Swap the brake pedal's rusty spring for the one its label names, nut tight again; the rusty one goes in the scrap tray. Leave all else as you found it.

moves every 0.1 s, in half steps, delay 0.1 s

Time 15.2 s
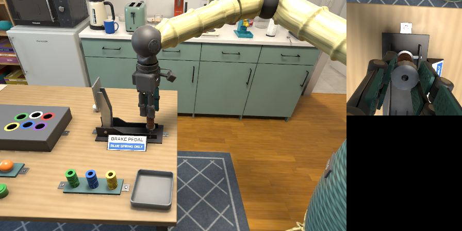C537 R483609402500600500477500403033e583534464

hold
R497504501500500500500
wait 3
R496502499500494500514
R496502499500498500500
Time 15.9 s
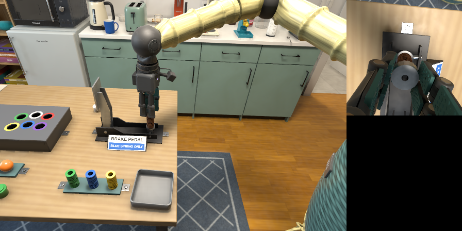C537 R483609402500600500478500402033e583534464

R496502499500536500500
R496504499500578500500
R498502499500600500500
R497502501500604500500
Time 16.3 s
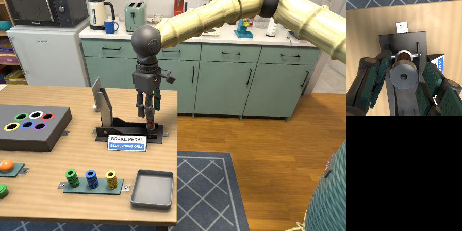C537 R482609402499600500454500411047e582532463

R497504501500604500500e509478499
R497504501500604500500
R497502501500604500500
R497502501500604500500
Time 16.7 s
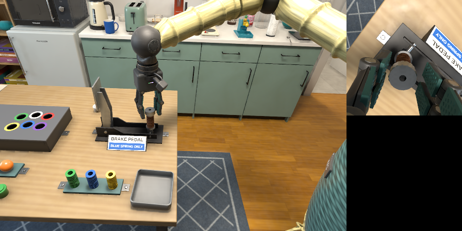C537 R483609402500600500405500469047e582529462

R498504499498604499500
R497502501500602500500
R497504501500602500500
R498502499500604500500
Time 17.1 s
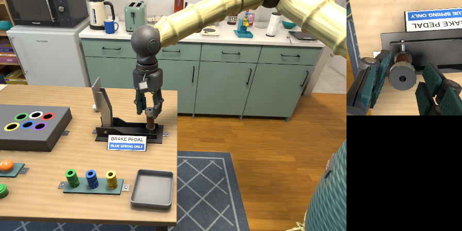C537 R483609402500600500411500545047e582524461

R497502501500604500500e510470495
R497504501500604500500
R497504501500604500500
R497502501500604500500
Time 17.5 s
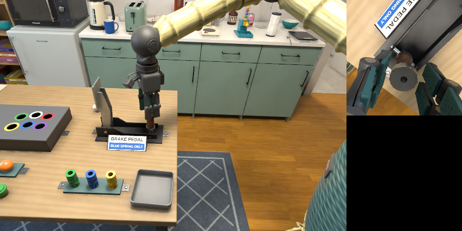C537 R483609402500600500468500595047e581519459

R497502501500602500500
R497502501500604500500
R497504501500604500500
R498504499500604500500
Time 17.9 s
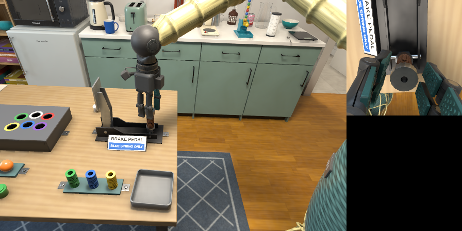C537 R483609402500600500543500590047e580513456

R498502499500604500500
R497502501500606500500
R497504501500608500500e505454479
R497502501500608500500
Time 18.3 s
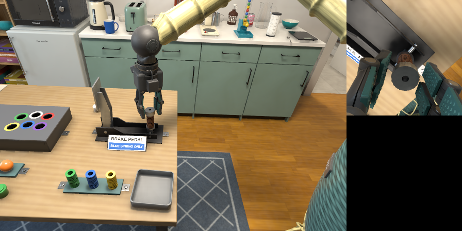C537 R483609402500600500594500533047e579505451

R497504501500608500500
R497502501500608500500
R498502499500602500460
R497502501500570500460
